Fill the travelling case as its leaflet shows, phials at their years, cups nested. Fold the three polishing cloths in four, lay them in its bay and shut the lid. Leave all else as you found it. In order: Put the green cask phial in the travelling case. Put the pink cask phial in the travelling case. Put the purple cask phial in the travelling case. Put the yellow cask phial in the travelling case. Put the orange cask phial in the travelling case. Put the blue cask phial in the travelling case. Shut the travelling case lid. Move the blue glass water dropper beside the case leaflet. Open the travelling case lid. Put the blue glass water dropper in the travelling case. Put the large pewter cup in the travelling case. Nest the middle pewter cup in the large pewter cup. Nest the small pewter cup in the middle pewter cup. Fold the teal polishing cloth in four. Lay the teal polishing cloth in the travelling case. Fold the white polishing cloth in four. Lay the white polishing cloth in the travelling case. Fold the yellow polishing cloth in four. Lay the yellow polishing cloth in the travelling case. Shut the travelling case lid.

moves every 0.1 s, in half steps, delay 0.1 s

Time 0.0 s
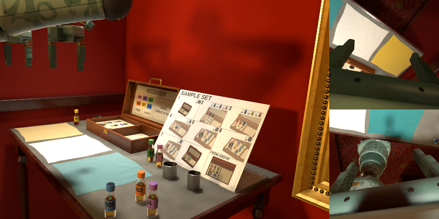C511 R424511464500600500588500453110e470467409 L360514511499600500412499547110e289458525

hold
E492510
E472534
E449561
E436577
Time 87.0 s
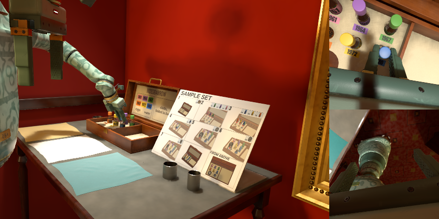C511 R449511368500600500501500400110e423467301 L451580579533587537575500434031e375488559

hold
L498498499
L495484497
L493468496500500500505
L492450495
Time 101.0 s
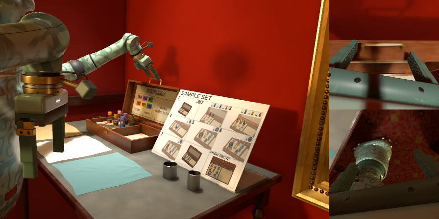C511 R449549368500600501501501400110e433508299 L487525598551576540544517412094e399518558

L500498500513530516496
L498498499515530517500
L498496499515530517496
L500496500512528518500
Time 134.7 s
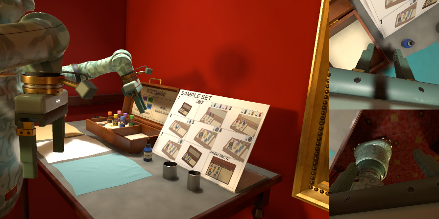C511 R449549368500600500501500400110e433508299 L482558515542591500495503400039e403523557

L514556431496498499500
L515548445
L510540456
L506528468
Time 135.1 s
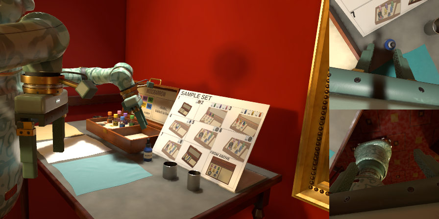C511 R449549368500600500501500400110e433508299 L485568503542591499497500400039e410525555

L503516481
hold
L501500498
L500500500
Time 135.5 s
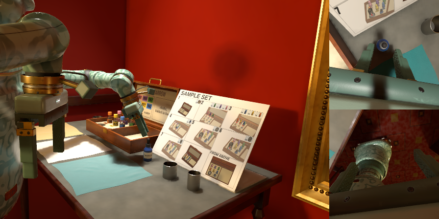C511 R449549368500600501501501400110e433508299 L486573498543590499497500400039e414527553

hold
L500502500
L502508501
L503518499500500500497
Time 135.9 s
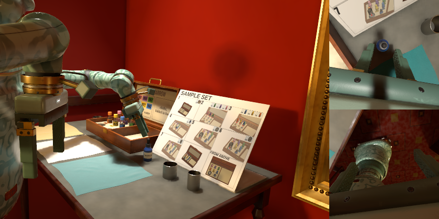C511 R449549368500600501501501400110e433508299 L486573498543590498497500400039e414528553

L504526501
L507530500
L507532500
L506532499502500501497
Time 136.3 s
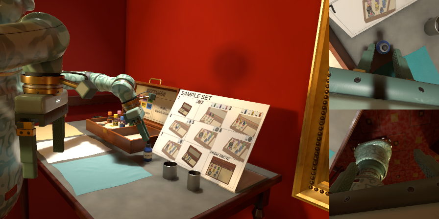C511 R449549368500600501501501400110e433508299 L487579498543590498497500400036e415530552

L506528499
L504522501
L502516501
L500510500
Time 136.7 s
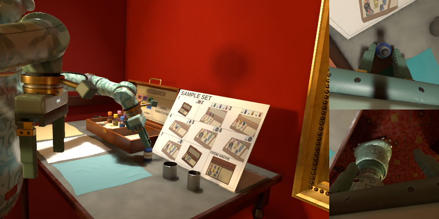C511 R449549368500600501501501400110e433508299 L488584498542591499497500400033e416532552

hold
hold
L500498500500500500491
hold
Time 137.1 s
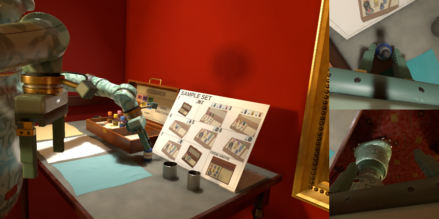C511 R449549368500600501501501400110e433508299 L489586498542591499497500400033e416532552

hold
hold
L500500500500502500490
L500500500500502500490
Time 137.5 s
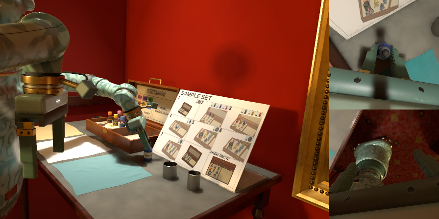C511 R449549368500600501501501400110e433508299 L489586498542591499497500400024e416532552

L500504500499500502490
hold
hold
hold
L499488502
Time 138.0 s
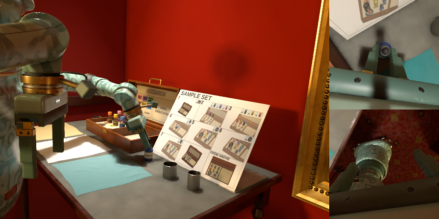C511 R449549368500600501501501400110e433508299 L489585498542591499496500400020e416532552

L498466503
L496440502
L494424506
L487424520500496500500
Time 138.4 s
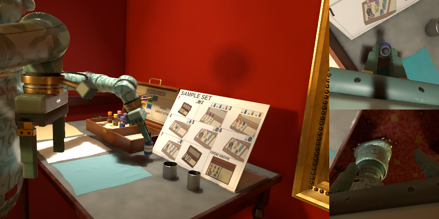C511 R449549368500600501501501400110e433508299 L488576499542591498496500400020e416530552

L475434538500490500500
L460458565500482500500
L448480586500476500500
L441492593500474500500
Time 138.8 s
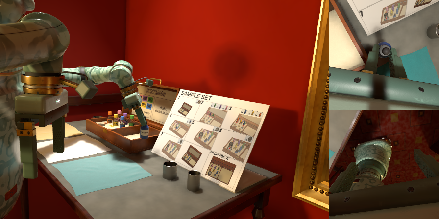C511 R449549368500600501501501400110e433508299 L482565509542591502506500400020e408525555

L440494595500474500500
L440494595502472501500
L440492595502472501500e407490503
L437494593500472500500e408494495
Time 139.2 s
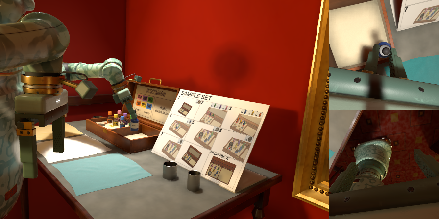C511 R449549368500600501501501400110e433508298 L468563532540591512528500404020e382520559

L434498590500472500500e409492488
L429500587502470501500e414494485
L428502584502470501500e415494480
L425502585500470500500e421494475
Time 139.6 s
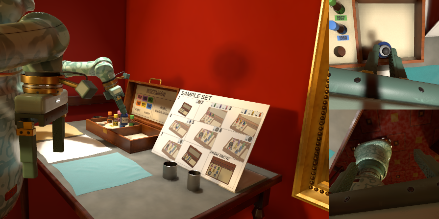C511 R449549368500600501501501400110e433508298 L455563549537591519546500411020e367519557

L425502582500470500500e428494472
L430504578502470501500e440496475
L438510569502474501500
L458526546500482500500
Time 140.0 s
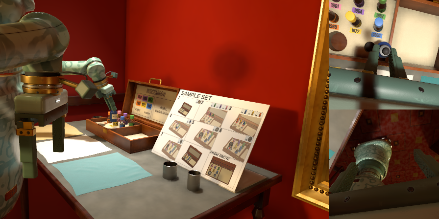C511 R449549368500600501501501400110e433508298 L439565568532591527565500424020e349518550

R500500500 L479540522
L495540508502498501500
L499532502
L499518497
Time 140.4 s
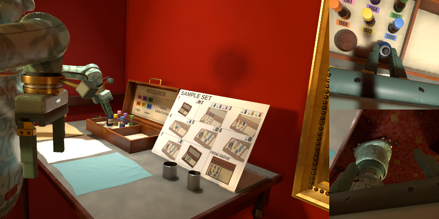C511 R449549368500600501501501400110e433508299 L436572571530591529568500427020e347519549

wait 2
L500498500
hold
L497502498
L496506495
